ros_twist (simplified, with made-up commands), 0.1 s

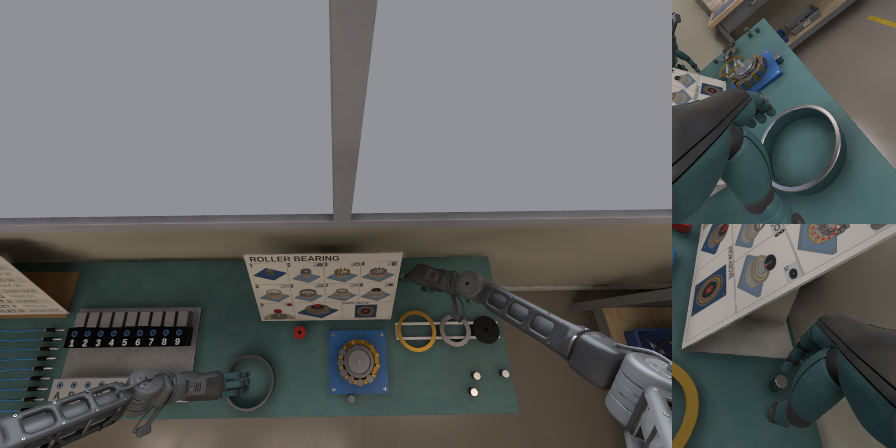R 380 -253 81, 0 0 -100, 51 86 0, 22, tips 15 21 124, 15 73 125, 6 43 74, -10 40 66. L 98 320 98, 0 0 -100, -2 100 0, 96, tips 15 30 113, 21 -123 113, 4 -123 114, -13 -124 111. Base. Head 0 69. Camera 216 0 1032, 36 0 -93, 0 -100 0

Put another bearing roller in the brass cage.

right_twist: {linear: {x: 0.100, y: 0.054, z: -0.107}, angular: {x: 0.02, y: 0.02, z: -0.56}}
right_gripper: {position: 0.023}
right_thumb: {thumb_x: 0.000, thumb_y: 0.000, thumb_z: 0.000}
right_index: {index_x: 0.000, index_y: 0.000, index_z: 0.000}
right_middle: {middle_x: 0.000, middle_y: 0.000, middle_z: 0.000}
right_ring: {ring_x: 0.000, ring_y: 0.000, ring_z: 0.000}
left_twist: {linear: {x: 0.000, y: 0.000, z: 0.000}, angular: {x: 0.00, y: 0.00, z: 0.00}}
left_gripper: {position: 0.096}
left_thumb: {thumb_x: 0.000, thumb_y: 0.000, thumb_z: 0.000}
left_index: {index_x: 0.000, index_y: 0.000, index_z: 0.000}
left_middle: {middle_x: 0.000, middle_y: 0.000, middle_z: 0.000}
left_ring: {ring_x: 0.000, ring_y: 0.000, ring_z: 0.000}
cmd_vel: {linear: {x: 0.000, y: 0.000}, angular: {z: 0.00}}
head: {pan: 0.00, tilt: 0.00}
